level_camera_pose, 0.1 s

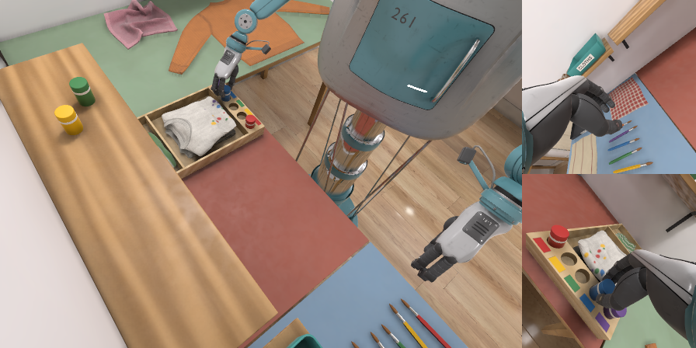R -30 785 794, -1 100 -2, -61 -2 -79, 26, tips 14 25 124, 21 66 125, 4 65 125. L 357 532 168, -5 100 -6, 69 8 72, 28, tips 15 -25 124, 21 -68 125, 4 -69 125. Base. Camera 866, 10 85 52, 99 -11 0
R493696449499600498439498421026t500500500i500500500m500500500 L589633292495600494569508572028t500500500i500500500m500500500 B500500500

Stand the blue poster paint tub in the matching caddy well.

R493698448499600498439498421010t501511498i499493498m500496499 Lm500499500
